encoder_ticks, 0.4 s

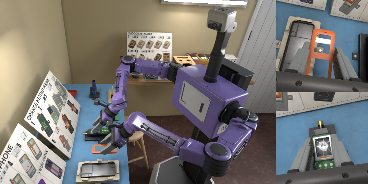R joints 94 44 79 106 23 95 62, 599 -200 68, 57 -24 -79, -38 -92 0, 37. L joints 94 24 84 95 38 69 41, 615 -22 107, 63 -27 -73, -39 -92 1, 47. Torso joints 658. Base. Camera 829 585 848, -43 -71 -56, -87 48 7
3114,2553,2950,3257,2309,3133,2755,37,3113,2326,3002,3131,2481,2828,2512,47,658,0,0,2048

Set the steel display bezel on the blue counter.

3127,2680,2948,3311,2330,3087,2708,34,3113,2325,3002,3131,2481,2828,2512,38,658,0,0,2048
